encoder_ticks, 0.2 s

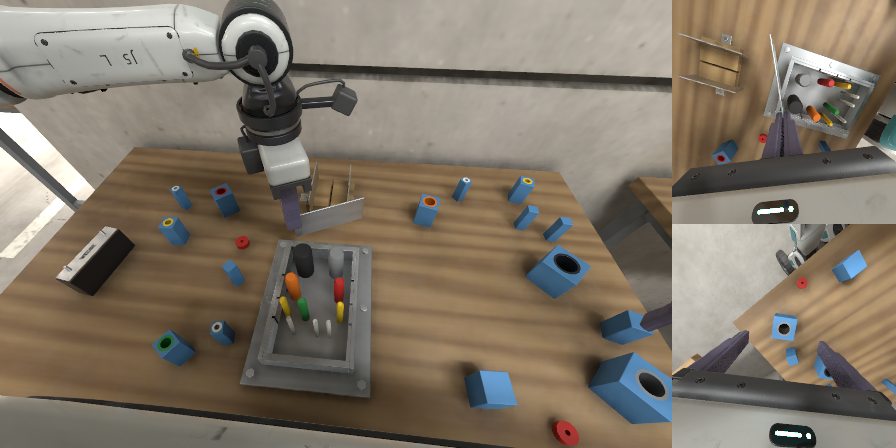R joints 55 113 -47 135 -74 87 -108, 247 -416 156, 0 0 -100, 71 70 0, 128. L joints 100 32 -94 106 -81 89 9, 424 106 137, 0 0 -100, -90 -43 0, 2. Torso joints 374. Base. Head 5 52. Camera 145 7 486, 62 6 -78, 10 -100 0
2669,3337,1512,3582,1208,3042,814,128,3188,2412,984,3252,1124,3065,2150,2,374,0,0,2048,2110,2634

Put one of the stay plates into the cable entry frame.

2669,3337,1512,3582,1208,3042,814,128,3187,2442,993,3310,1125,3069,2072,0,374,0,0,2048,2110,2634
